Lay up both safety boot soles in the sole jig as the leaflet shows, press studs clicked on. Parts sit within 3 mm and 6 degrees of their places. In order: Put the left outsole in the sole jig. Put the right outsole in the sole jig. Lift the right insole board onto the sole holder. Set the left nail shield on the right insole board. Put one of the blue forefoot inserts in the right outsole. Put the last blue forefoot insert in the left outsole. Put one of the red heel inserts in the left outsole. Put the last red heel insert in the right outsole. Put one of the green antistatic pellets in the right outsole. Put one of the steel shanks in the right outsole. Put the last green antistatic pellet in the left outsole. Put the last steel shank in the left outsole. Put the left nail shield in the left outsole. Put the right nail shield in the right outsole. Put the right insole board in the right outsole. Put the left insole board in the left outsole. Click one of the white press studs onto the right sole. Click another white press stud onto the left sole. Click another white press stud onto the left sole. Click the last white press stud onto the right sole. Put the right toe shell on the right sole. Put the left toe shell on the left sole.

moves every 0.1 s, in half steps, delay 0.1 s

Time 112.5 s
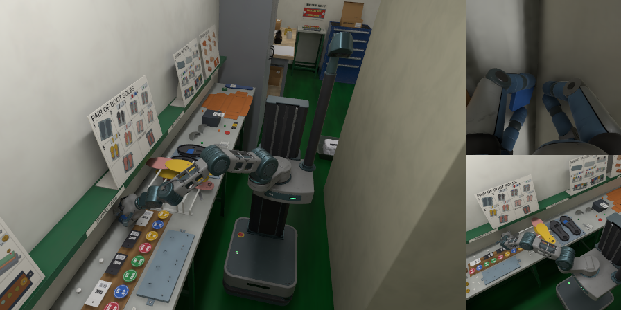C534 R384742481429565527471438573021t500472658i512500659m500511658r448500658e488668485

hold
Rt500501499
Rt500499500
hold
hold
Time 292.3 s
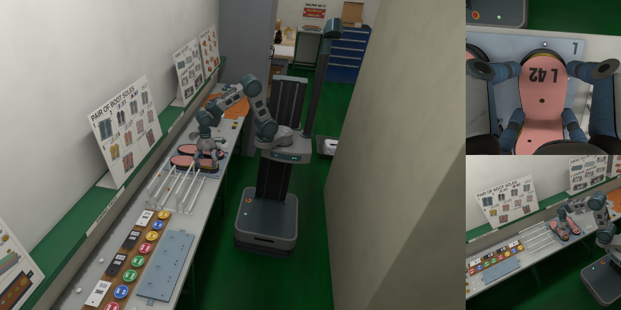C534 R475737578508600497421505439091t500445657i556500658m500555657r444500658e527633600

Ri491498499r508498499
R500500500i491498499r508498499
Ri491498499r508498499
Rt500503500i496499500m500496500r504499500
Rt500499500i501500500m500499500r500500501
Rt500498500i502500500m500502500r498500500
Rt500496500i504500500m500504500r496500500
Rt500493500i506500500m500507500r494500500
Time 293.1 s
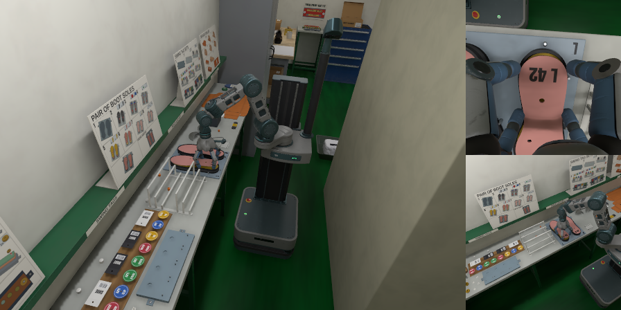C534 R475737578508600497421504439096t500443657i558500658m500557657r442500658e527633600

Rm500507500r494500500
Rt500497500i503500500m500504500r497500500
Rm500501500
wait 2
R500484500
R500470500
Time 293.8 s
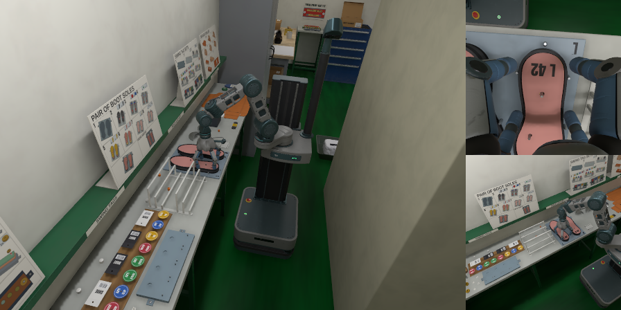C534 R475737578508600497421505439107t500437658i563500658m500563657r437500658e527632600

R500464500
R502472500
R500484500
R500494500
hold
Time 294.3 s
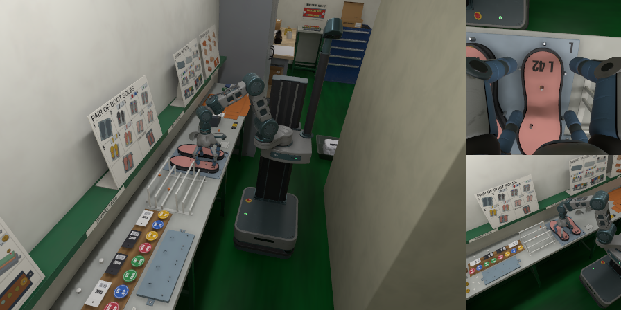C534 R475730578508600497421504439107t500437658i563500658m500563657r437500658e530631601

R500500500
hold
B496500500
B485500500
B469500500
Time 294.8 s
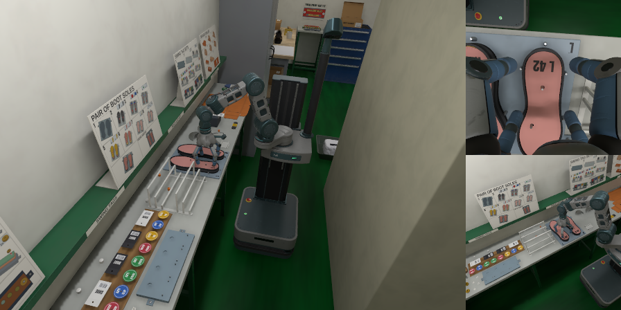C534 R476731580508600497421505439107t500437658i563500658m500563657r437500658e530631604

R500498506498502500500 B456500499
R500498504 B448500499
B446500499
B449500499
B458500499
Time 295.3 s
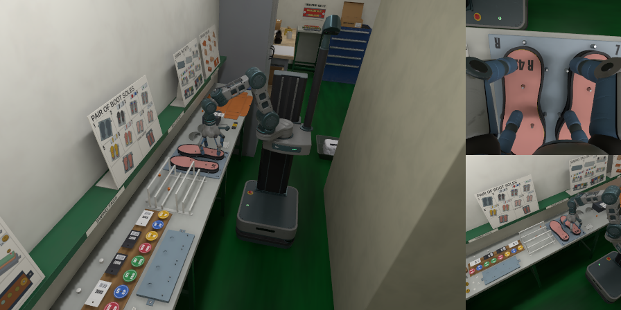C534 R481730607508600496420504440107t500437658i563500658m500563657r437500658e535631630

B472500499
B488500500
hold
hold
hold
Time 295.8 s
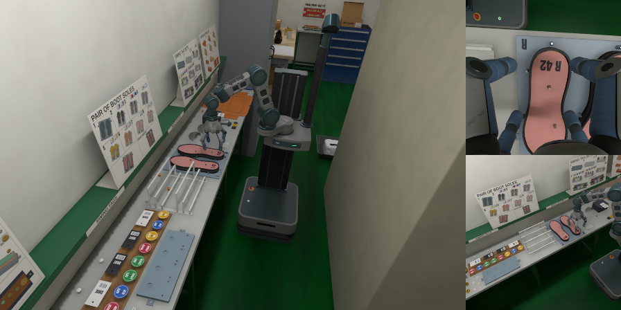C534 R482731614508600496420504440107t500437658i563500658m500563657r437500658e537631637

hold
hold
R493500522502506500500t500494500i506500500m500506500r494500500
R482500549506514500500t500482500i518500500m500518500r482500500
R472500582510524499500t500471500i529500500m500529500r471500500
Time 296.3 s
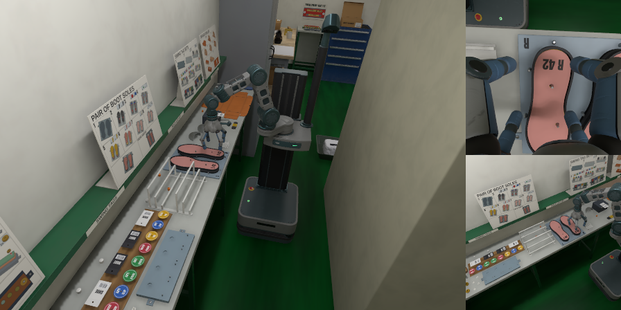C534 R481730619508600497417505444120t500430658i569500658m500569658r431500658e536631638

R467498604514530499500t500478500i524500499m500524500r476500499
R470494620514534499500t500488499
R476492623514536497500
R484488623512538497500
R492486623512540495500
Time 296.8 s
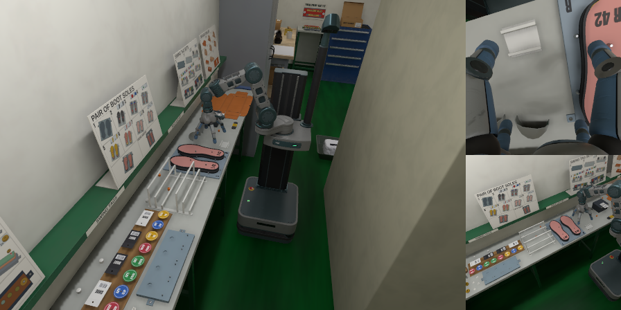C534 R474729648511599505405512472161t500407657i592500657m500593658r408500657e532631647

R500482624510540495500
R506480624508540496500
R508478624506540498500
R512476624504540498500
R512476624504538500500
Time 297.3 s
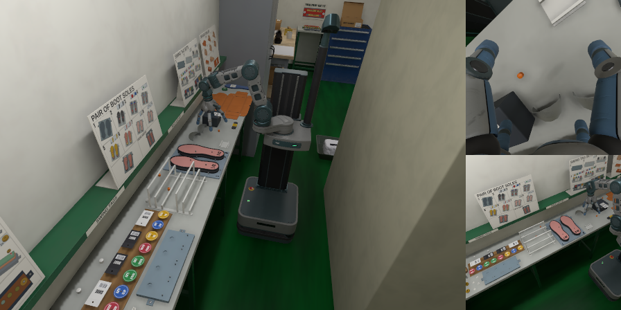C534 R476723681516599506402515509161t500407657i592500657m500593658r408500657e529631660

R510478624504536502500
R508482622504532504500
R506486624504528506500
R504490626504524508500
R504494626506524508500
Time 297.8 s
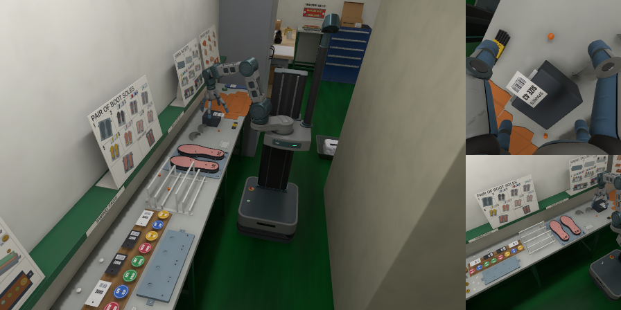C534 R478719713513599504407511536161t500407657i592500657m500593658r408500657e527632675

R508496624508522508500
R512498622508520506500
R520498617506520506500
R523498607504520504500
R520498579502516502500
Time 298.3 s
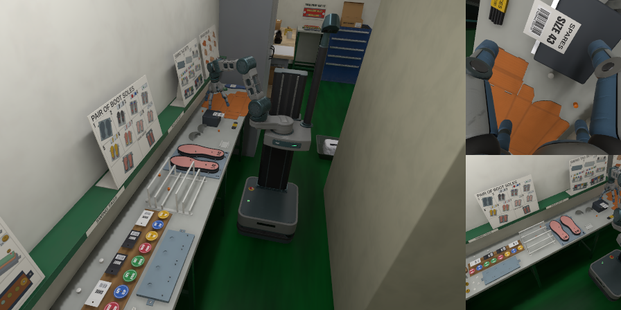C534 R482718744510599507416505554161t500407657i592500657m500593658r408500657e525635692

R515498549502512502500
R507500522
R502500508
hold
hold
hold
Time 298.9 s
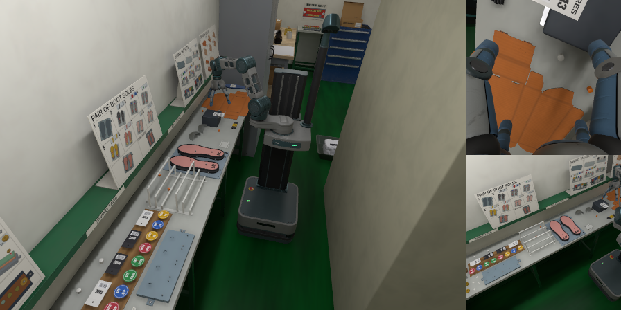C534 R484718751509599507419503558161t500407657i592500657m500593658r408500657e525635696

R509490514500502500500
R520480533500506500500
R535470552500512502500
R543464562500514502500
R537472552502512502500
